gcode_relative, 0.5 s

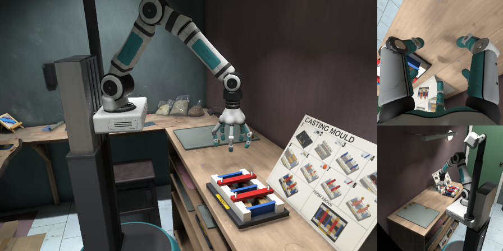R 533 -181 134, -1 -1 -100, 100 6 -1, 110, tips 0 -62 147, 60 -20 147, 37 51 147, -37 51 147, -60 -20 147. Base. Camera 295 -1234 584, 6 94 -33, 100 -7 -3

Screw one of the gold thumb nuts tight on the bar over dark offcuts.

G91 G1 X-4.5 Y137.9 Z-18.7 A0.0 B-0.6 C50.2 S80.4
M100 (thumb) 0.0 10.0 0.0
M100 (index) -15.3 5.0 0.0
M100 (middle) -6.6 -8.2 0.0
M100 (ring) 9.7 -13.7 0.0
M100 (little) 10.3 3.1 0.0
